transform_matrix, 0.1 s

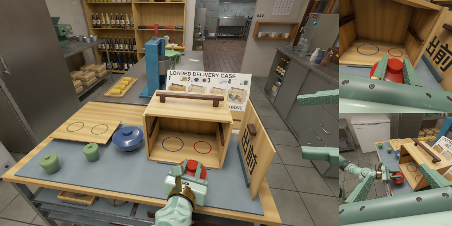R 420 -185 1202, 35 85 -40, 93 -27 25, 110. L 526 -7 935, 97 -17 -19, -17 -98 0, 33. Base. Head 9 33. Camera 164 13 1370, 83 12 -55, 15 -99 0
right matrix: -0.105 0.929 0.355 0.420 0.459 -0.271 0.846 -0.185 0.882 0.251 -0.398 1.202; gripper: 0.110
left matrix: 0.186 -0.174 0.967 0.526 -0.038 -0.985 -0.170 -0.007 0.982 -0.005 -0.190 0.935; gripper: 0.033
base: 0.000 0.000 0.000
head: 0.150 0.579

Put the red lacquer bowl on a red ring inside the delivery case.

right matrix: -0.105 0.929 0.355 0.419 0.458 -0.271 0.846 -0.185 0.883 0.252 -0.397 1.203
left matrix: 0.187 -0.131 0.974 0.536 -0.021 -0.991 -0.129 -0.042 0.982 0.003 -0.188 0.934; gripper: 0.000
head: 0.149 0.581
